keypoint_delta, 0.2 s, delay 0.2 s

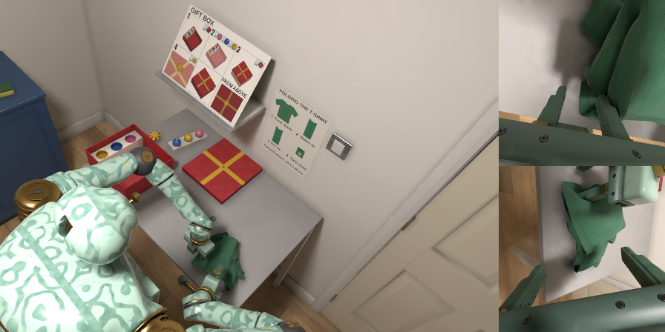R 81 1222 466, 27 74 62, 29 -67 68, 110. L 16 1288 605, -1 100 0, 75 0 -66, 45. Base. Camera 2097, 13 77 63, 99 -16 0

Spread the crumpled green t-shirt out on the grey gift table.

R500500500 L501501499501501499501501499 B500500500
